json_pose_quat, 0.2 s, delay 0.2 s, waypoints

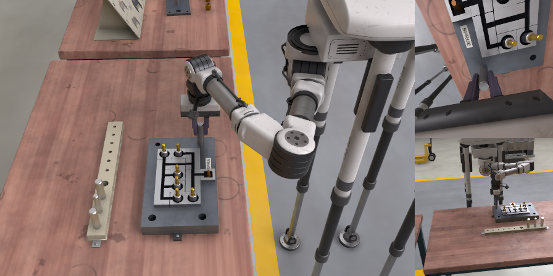R 540 29 943, 0 0 -100, 100 -4 0, 20. Base. Camera 582 1038 1895, -4 -71 -70, -100 7 -1
{"arm": {"position": [0.540, 0.029, 0.943], "rotation": [0.002, 0.723, 0.691, 0.001], "gripper": 0.020}, "base": [0.000, 0.000, 0.000]}

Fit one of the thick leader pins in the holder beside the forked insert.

{"arm": {"position": [0.540, 0.029, 0.907], "rotation": [-0.002, 0.724, 0.690, 0.001], "gripper": 0.000}}
